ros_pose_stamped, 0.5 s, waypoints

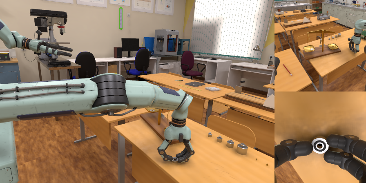R 766 -352 10, 0 -1 -100, 89 -45 0, 19, tips 0 -23 158, 15 19 160, -15 17 160. L 468 260 444, 81 -54 -22, -54 -84 6, 152, tips 0 92 177, 15 -91 178, -15 -91 178. Camera 211 -836 538, 55 79 -28, 82 -57 3
right_pose: {position: {x: 0.7663, y: -0.3516, z: 0.0097}, orientation: {x: 0.853, y: 0.522, z: -0.002, w: 0.003}}
right_gripper: {position: 0.0189}
right_thumb: {thumb_x: 0.0000, thumb_y: -0.0234, thumb_z: 0.1584}
right_index: {index_x: 0.0152, index_y: 0.0190, index_z: 0.1601}
right_middle: {middle_x: -0.0152, middle_y: 0.0170, middle_z: 0.1600}
left_pose: {position: {x: 0.4684, y: 0.2604, z: 0.4436}, orientation: {x: 0.755, y: -0.200, z: 0.592, w: 0.198}}
left_gripper: {position: 0.1523}
left_thumb: {thumb_x: 0.0000, thumb_y: 0.0921, thumb_z: 0.1766}
left_index: {index_x: 0.0152, index_y: -0.0906, index_z: 0.1780}
left_middle: {middle_x: -0.0152, middle_y: -0.0906, middle_z: 0.1780}

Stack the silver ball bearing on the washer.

right_pose: {position: {x: 0.7709, y: -0.2819, z: 0.0866}, orientation: {x: 0.849, y: 0.523, z: 0.075, w: 0.004}}
right_gripper: {position: 0.0041}
right_thumb: {thumb_x: 0.0000, thumb_y: -0.0204, thumb_z: 0.1573}
right_index: {index_x: 0.0152, index_y: 0.0168, index_z: 0.1591}
right_middle: {middle_x: -0.0152, middle_y: 0.0141, middle_z: 0.1590}
left_pose: {position: {x: 0.4685, y: 0.2603, z: 0.4437}, orientation: {x: 0.755, y: -0.200, z: 0.592, w: 0.198}}
